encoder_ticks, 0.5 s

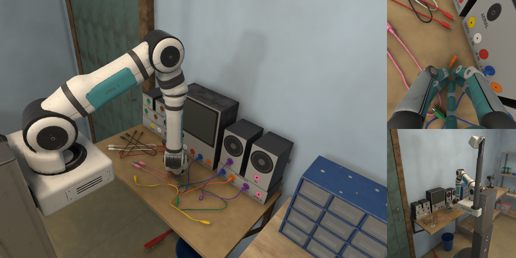R joints 16 57 122 -58 -42 110, 541 12 55, 52 44 -73, 45 -87 -21, 15, tips 0 -16 147, 15 -5 147, 9 12 147, -9 13 147, -15 -5 147. Torso joints 894. Base. Camera -96 -623 853, 63 55 -55, 69 -72 7
2229,2691,3438,1391,1566,3295,15,0,-16,147,15,-5,147,9,12,147,-9,13,147,-15,-5,147,894,0,0,2048

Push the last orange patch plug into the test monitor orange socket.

2174,2705,3400,1436,1583,3324,16,0,-16,147,15,-5,147,9,12,147,-9,13,147,-15,-5,147,894,0,0,2048
